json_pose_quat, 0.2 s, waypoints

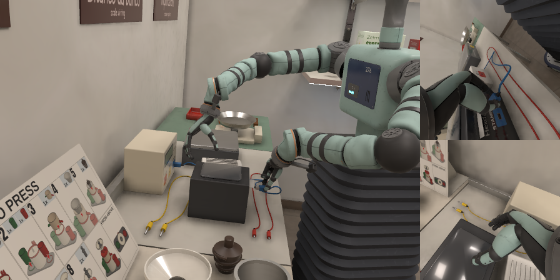R 581 45 175, -27 54 -80, 87 -23 -44, 70, tips 12 -2 104, 18 81 105, 3 81 105. L 391 100 88, 30 2 -95, 4 100 4, 4, tips 13 -28 104, 13 -51 105, 6 -38 53. Base. Camera 760 1120 574, -17 -93 -31, -98 15 8
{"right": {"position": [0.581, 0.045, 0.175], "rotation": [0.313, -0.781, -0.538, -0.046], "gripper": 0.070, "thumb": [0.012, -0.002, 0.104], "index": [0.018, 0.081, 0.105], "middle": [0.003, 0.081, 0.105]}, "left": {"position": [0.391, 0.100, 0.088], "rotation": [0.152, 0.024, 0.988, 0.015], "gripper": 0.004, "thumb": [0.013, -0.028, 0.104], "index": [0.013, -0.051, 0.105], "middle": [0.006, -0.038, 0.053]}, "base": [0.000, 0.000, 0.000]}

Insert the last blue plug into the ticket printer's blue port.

{"right": {"position": [0.589, 0.060, 0.149], "rotation": [0.317, -0.782, -0.534, -0.052], "thumb": [0.012, -0.001, 0.105], "index": [0.018, 0.081, 0.106], "middle": [0.004, 0.081, 0.105]}, "left": {"position": [0.391, 0.100, 0.078], "rotation": [0.145, 0.089, 0.985, 0.012], "gripper": 0.000, "thumb": [0.017, -0.047, 0.097], "index": [0.016, -0.034, 0.098]}}
